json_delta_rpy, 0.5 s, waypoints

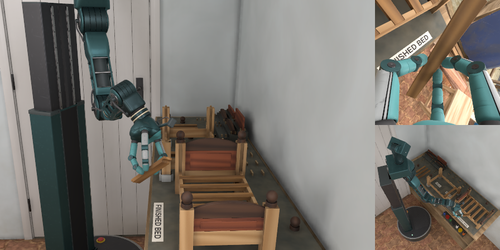R 475 -385 166, 30 -63 -72, -67 -68 31, 23, tips 0 -28 153, 14 8 150, -13 8 151. Base. Camera 863 -1206 580, -30 91 -30, 95 32 2

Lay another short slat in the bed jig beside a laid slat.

{"arm": {"position": {"x": -4.4, "y": 40.4, "z": 74.3}, "rotation": {"roll": -28.9, "pitch": 18.4, "yaw": 25.4}, "grip": 0.06, "thumb": {"thumb_x": 0.0, "thumb_y": 11.9, "thumb_z": -4.7}, "index": {"index_x": -1.0, "index_y": -5.0, "index_z": -1.0}, "middle": {"middle_x": 3.0, "middle_y": -8.0, "middle_z": -2.9}}, "base": {"forward": -0.1, "left": 0.0, "turn_left": 0.0}}
